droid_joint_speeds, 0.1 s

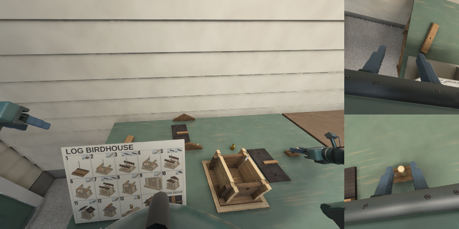R joints 59 73 -115 35 17 39 -96, 432 -724 50, 71 0 -71, 0 -100 0, 34. L joints 105 91 -88 117 -94 80 26, 428 423 328, 47 -1 -88, -2 -100 0, 63. Torso joints 501. Base. Head -5 38. Camera 115 -8 591, 78 -7 -62, -9 -100 0

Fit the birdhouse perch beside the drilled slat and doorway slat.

[-0.02, 0.00, 0.01, 0.01, 0.02, -0.01, -0.02, 0.69, 0.00, 0.00, 0.00, 0.00, 0.00, 0.00, 0.00, 0.43, 0.000, 0.000, 0.000, 0.00, 0.00, 0.00]
